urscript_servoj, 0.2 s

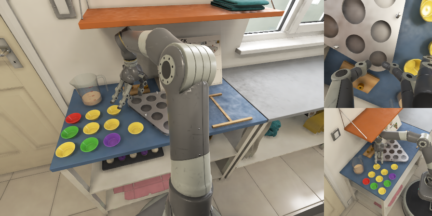R joints 31 25 31 81 -40 93 -134, 628 -91 820, 0 1 -100, -28 96 1, 27, tips 0 -30 175, 30 120 161, 0 20 176, -30 121 161. Torso joints 424. Base. Head -31 42. Camera 11 113 1300, 63 -38 -67, -52 -86 0
servoj([0.5438, 0.4381, 0.5356, 1.4145, -0.6990, 1.6163, -2.3373])
rq_move(209)
set_thumb([0.000, -0.030, 0.175])
set_index([0.030, 0.120, 0.161])
set_middle([0.000, 0.020, 0.176])
set_ring([-0.030, 0.121, 0.161])
set_torso([0.424])
set_base([0.000, 0.000, 0.0000])
set_head([-0.5420, 0.7369])

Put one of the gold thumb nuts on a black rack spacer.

servoj([0.5080, 0.4968, 0.5239, 1.3302, -0.7378, 1.6524, -2.3459])
rq_move(196)
set_thumb([0.000, -0.031, 0.176])
set_index([0.030, 0.125, 0.156])
set_middle([0.000, 0.028, 0.178])
set_ring([-0.030, 0.125, 0.157])
set_head([-0.5402, 0.7369])
